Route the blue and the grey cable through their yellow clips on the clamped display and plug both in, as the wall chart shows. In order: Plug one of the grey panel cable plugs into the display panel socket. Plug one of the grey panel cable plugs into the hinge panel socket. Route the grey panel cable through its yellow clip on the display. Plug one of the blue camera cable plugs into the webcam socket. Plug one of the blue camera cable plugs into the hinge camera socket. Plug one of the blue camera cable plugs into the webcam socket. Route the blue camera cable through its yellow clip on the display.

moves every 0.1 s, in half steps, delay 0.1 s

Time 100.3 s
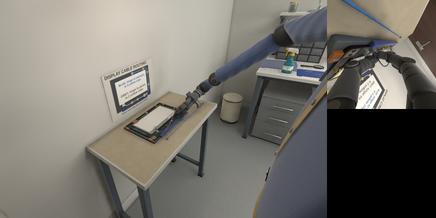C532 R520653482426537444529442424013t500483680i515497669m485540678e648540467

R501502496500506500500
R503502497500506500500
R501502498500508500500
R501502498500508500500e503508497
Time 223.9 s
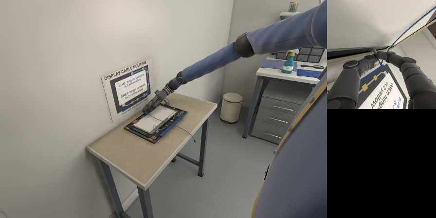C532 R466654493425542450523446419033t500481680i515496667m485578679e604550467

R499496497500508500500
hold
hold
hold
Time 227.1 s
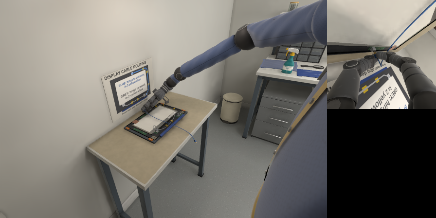C532 R465654493430555455513448416033t500481680i515495667m485578679e603542470

R499494497508500479500
R497496497506498483500
R497498497505498487500
R497496497504500491500
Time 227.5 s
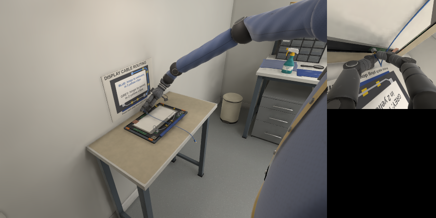C532 R464654493437565458507450413033t500481680i515495667m485578679e598534471

hold
hold
hold
R501496496
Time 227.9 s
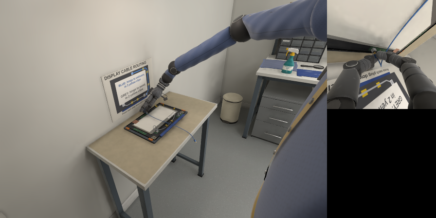C532 R464654493439568458505451413033t500481680i515495667m485578679e596532471

R502496494
hold
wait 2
R501498498
hold
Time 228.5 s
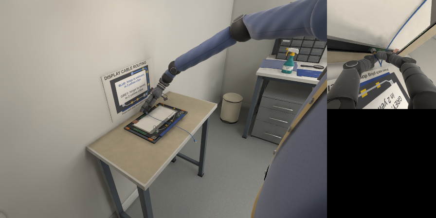C532 R465654493439568458505451413033t500481680i515495667m485578679e597532471

R501500498
hold
hold
Ri500501501m500506500
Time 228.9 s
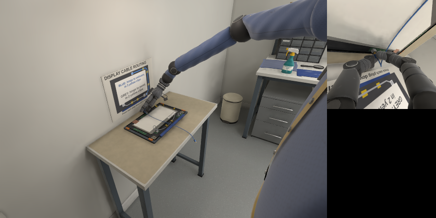C532 R465654493439568458505451413033t500481680i515495667m485578679e597532471

Ri500502501
Ri500503501
hold
Ri500499500
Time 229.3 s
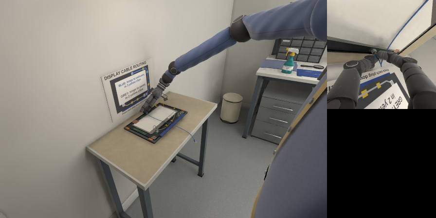C532 R465654493439568458505451413037t500482680i515498668m485584679e597533471

Ri500497500
hold
hold
R500494496
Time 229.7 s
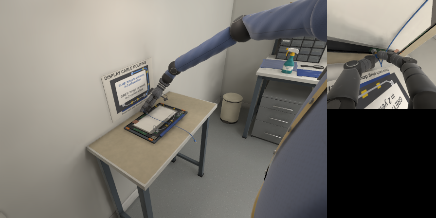C532 R465654493439568458505451413036t500482680i515498668m485584679e597533471

R499494497
hold
R500496500
hold
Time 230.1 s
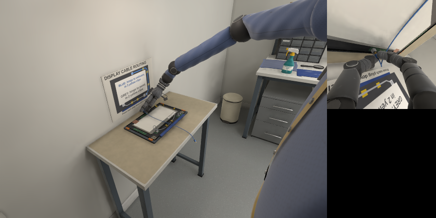C532 R464654493439568458505451413036t500482680i515498668m485584679e596532471

hold
R500498496
hold
R501500498
R501498498
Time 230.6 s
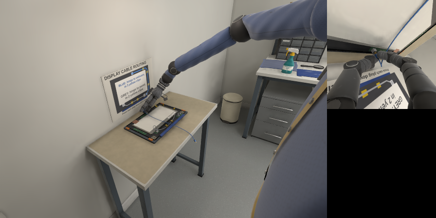C532 R464654493439568458505451413036t500482680i515498668m485584679e596533471

hold
Ri500498499
Ri500496498
Ri500495497
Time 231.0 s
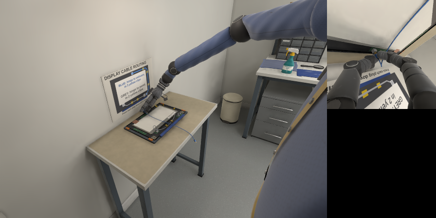C532 R464654493439568458505451413036t500482680i515498668m485584679e596533471

Ri500494497
Ri500494497
Ri500493497
R499496497
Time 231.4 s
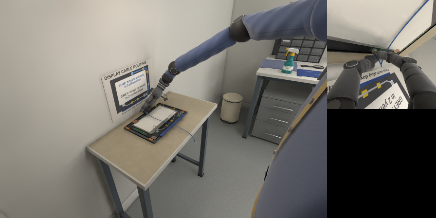C532 R465654493439568458505451413036t500482680i515497667m485584679e596533471

hold
hold
R497498497
hold
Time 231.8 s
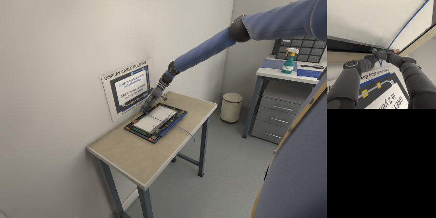C532 R464655493439568458505451413036t500481680i515496667m485584679e596533471

hold
R500498496
hold
hold
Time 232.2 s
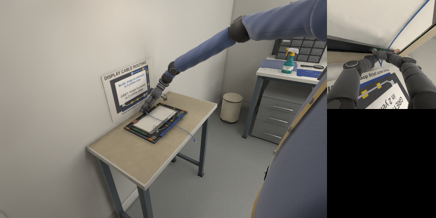C532 R464655493439568458505451413036t500481680i515496667m485584679e596533471

R499498497
hold
hold
hold
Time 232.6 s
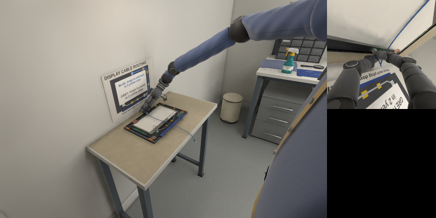C532 R464655493439568458505451413036t500481680i515496667m485584679e595533471

hold
hold
hold
R500496496
hold
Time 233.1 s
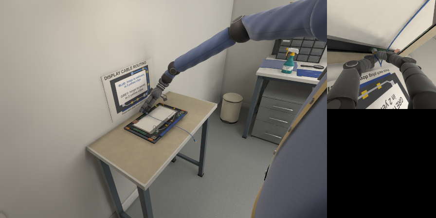C532 R464655493439568458505451413036t500481680i515496667m485584679e596533471

R500498496
hold
R500500496
hold
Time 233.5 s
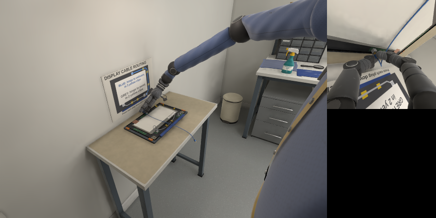C532 R464655493439568459505451413036t500481680i515496667m485584679e596533471

hold
hold
hold
hold
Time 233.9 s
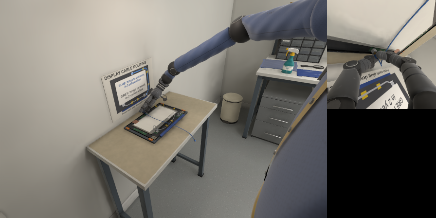C532 R464655493439568459505451413036t500481680i515496667m485584679e595533471

R501498496497500507500
R503498497495500513500
R504500500494500517500
R504498500495500518500
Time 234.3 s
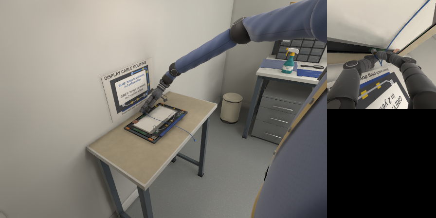C532 R464655493436564457507450414036t500481680i515496667m485584679e598536470

R505500498495500518500
R505500498494500517500
R504500500493500519500
R506500500493500519500
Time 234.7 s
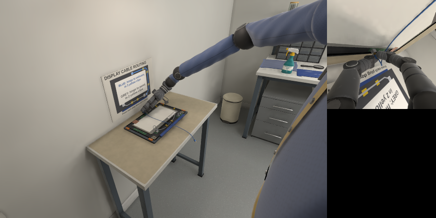C532 R464655493430555455513448416036t500481680i515496667m485584679e602542469

R506500500493500519500
R504500500494500517500
hold
hold
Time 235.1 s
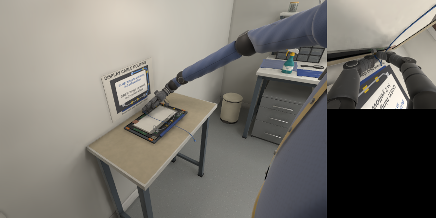C532 R465655493424544452520446418036t500481680i515496667m485584679e605550468

R503498499499502502500
hold
hold
hold
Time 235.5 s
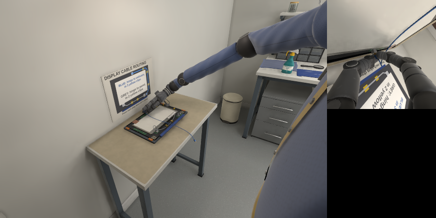C532 R465655493423542453520446418036t500481680i515496667m485584679e606551467

hold
hold
hold
hold
hold
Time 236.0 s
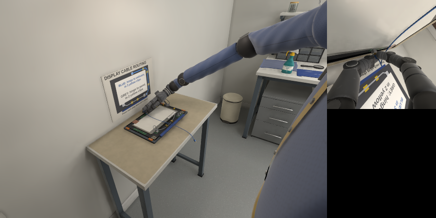C532 R465655493423542453520446419036t500481680i515496667m485584679e606551467

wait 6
R501498498500504500500
R501498498500508500500
R503498497500510500500
R503498497500510500500
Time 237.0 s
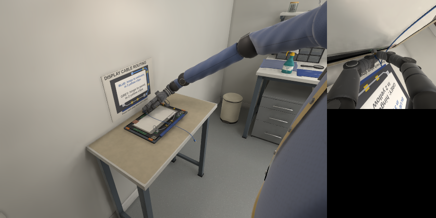C532 R465655493422542455518446418036t500481680i515496667m485584679e608552467

R503498499500510500500
R503500499502508501500
R501500498502506501500
hold
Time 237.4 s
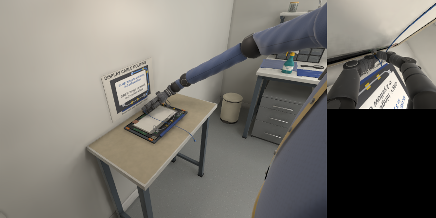C532 R465655494419542460513446417036t500481680i515496667m485584679e612552467

hold
R503498499
hold
hold
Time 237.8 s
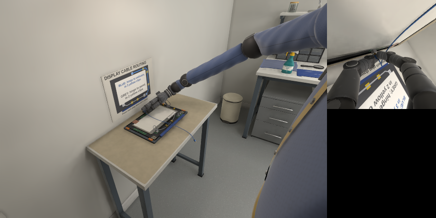C532 R465655493418542461512446417036t500481680i515496667m485584679e613552467

R501500498500494500500
R501500498500490500500
R501500498500488500500
R501500498500488500500
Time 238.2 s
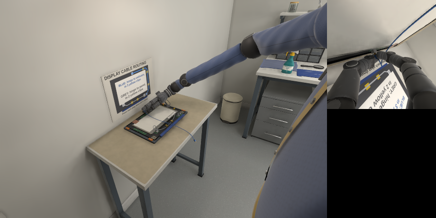C532 R465655493420542458515446417036t500481680i515496667m485584679e611552467

R501498498500486500500
R501498498501486498500
R501498498501488498500
R500498500500488500500
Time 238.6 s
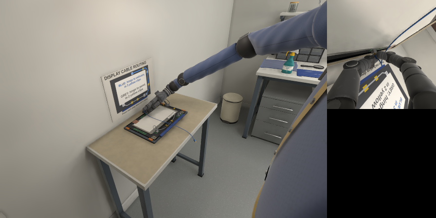C532 R466655493424542451523446419036t500481680i515496667m485584679e605551467

R501498498500486500500
R501498498500488500500
R500498500501492498500
hold
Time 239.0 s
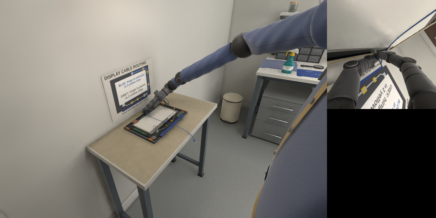C532 R466655493428542444529446421036t500481680i515496667m485584679e598551467

hold
hold
R501496496
hold
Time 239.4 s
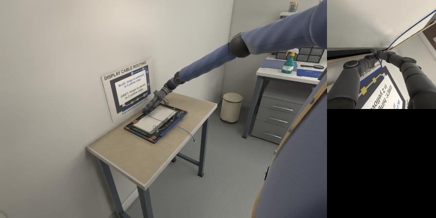C532 R466655493429543443530446422036t500481680i515496667m485584679e597550466

R501496498
hold
R500496496499504502500
R500496496499506502500
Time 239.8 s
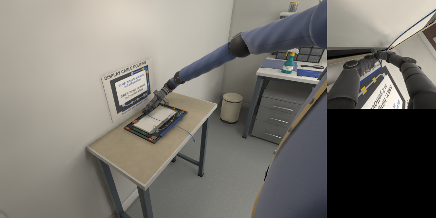C532 R466655493430543443530446422036t500481680i515496667m485584679e597550467

R501496496500508500500
R499496497500506500500
R499496497500504500500
hold
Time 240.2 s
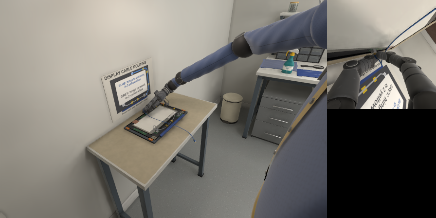C532 R466654493427542446527446420036t500481680i515496667m485584679e601551467

hold
hold
hold
R500498496
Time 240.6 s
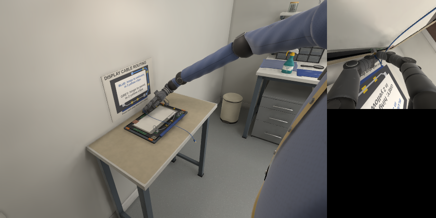C532 R465654493427542447526446420036t500481680i515496667m485584679e601551467

hold
hold
R501500498
hold
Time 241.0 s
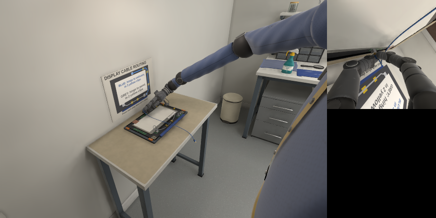C532 R465654493426542447526446420036t500481680i515496667m485584679e601551467

hold
R500500496
R500502496
hold
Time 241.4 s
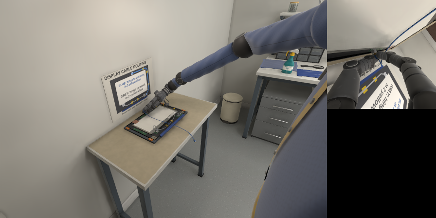C532 R465655493426542447526446420036t500481680i515496667m485584679e601551467

R501500498
hold
hold
R501498498
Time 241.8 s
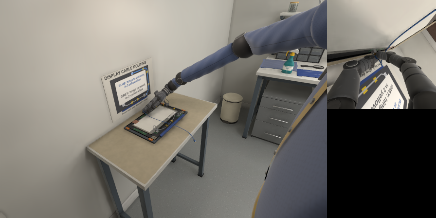C532 R465655493426542447526446420036t500481680i515496667m485584679e601551467

R501496498
hold
R501494498
hold
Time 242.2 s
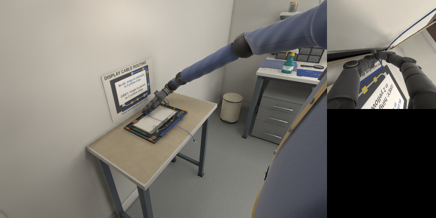C532 R465655493427542447526446420036t500481680i515496667m485584679e601551467

hold
hold
R501498496
hold
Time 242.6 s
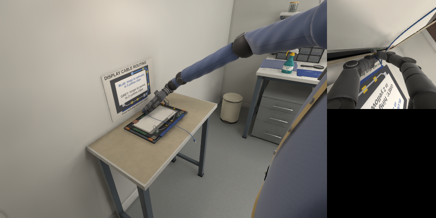C532 R466654493427542447526446420036t500481680i515496667m485584679e601551467

hold
hold
hold
R501498498
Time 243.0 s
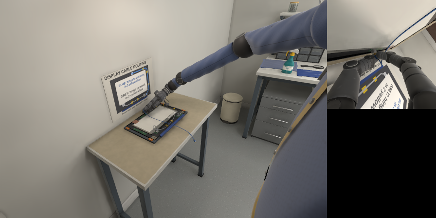C532 R466654493426542447526446420036t500481680i515496667m485584679e601551467

hold
hold
hold
R501500498
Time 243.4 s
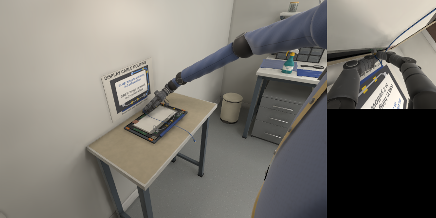C532 R466655493426542447526446420036t500481680i515496667m485584679e601551467

hold
hold
hold
hold
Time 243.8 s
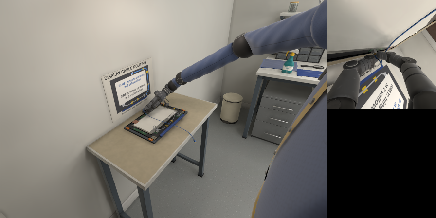C532 R466655493426542447526446420036t500481680i515496667m485584679e601551467

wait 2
R501498496
hold
R503498497
hold
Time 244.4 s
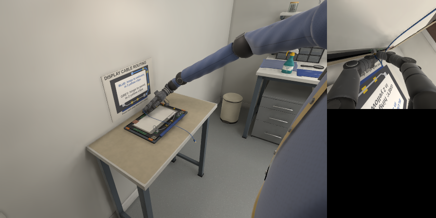C532 R466655493426542447526446420036t500481680i515496667m485584679e601551467

hold
hold
R503498497
hold
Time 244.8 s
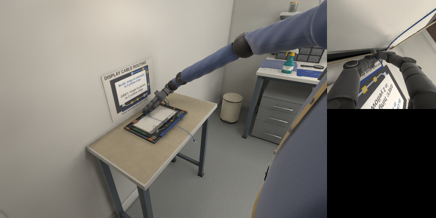C532 R466655493426542447526446420036t500481680i515496667m485584679e601551467

hold
hold
hold
hold
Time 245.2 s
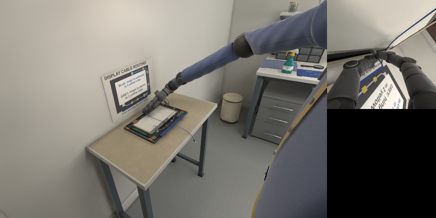C532 R466655493426542447527446420036t500481680i515496667m485584679e602551467

hold
R501496496
R501494496
R501492496502500501500
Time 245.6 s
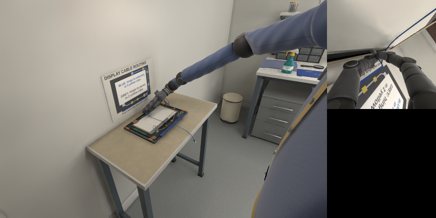C532 R466655493426542447527446420036t500481680i515496667m485584679e602551467

R501494496508502501500
R500494494516502504500
R498494493519502505500
R498496493519500505500
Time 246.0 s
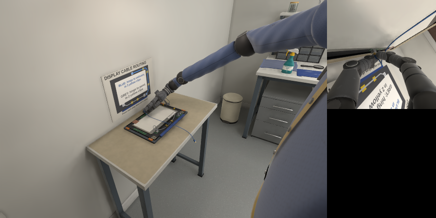C532 R466654493426544450526451417036t500481680i515495667m485584679e604549468

R500498494519500505500e505488504
R500498494516502504500
R500496496512502502500
hold
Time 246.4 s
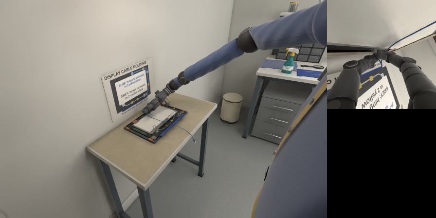C532 R466654492424548456527463411036t500481680i515495667m485584679e607545469

R501498498502500501500
R501498496
hold
hold
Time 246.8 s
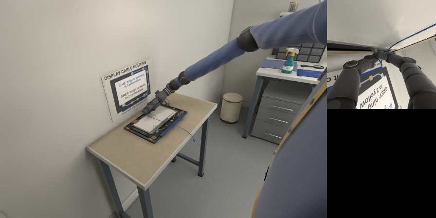C532 R466655492423548458528465410036t500481680i515495667m485584679e608545469

R501496496
hold
R501498496
hold
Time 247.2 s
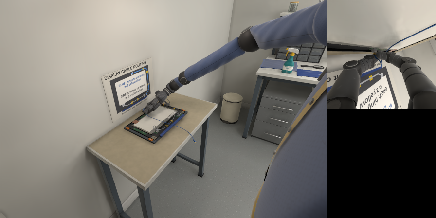C532 R466654492423548458528465410036t500481680i515495667m485584679e608544469

R500498496
R500498496
hold
hold
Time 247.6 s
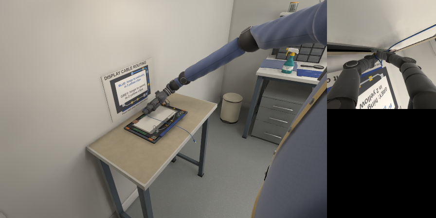C532 R466655492423548458528465410036t500481680i515495667m485584679e608545469

hold
R500498496
R500498494
hold
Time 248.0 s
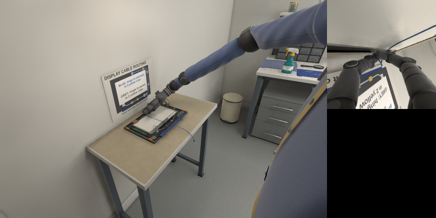C532 R466655492423548458528465410036t500481680i515495667m485584679e608545469

hold
R500498494
hold
hold
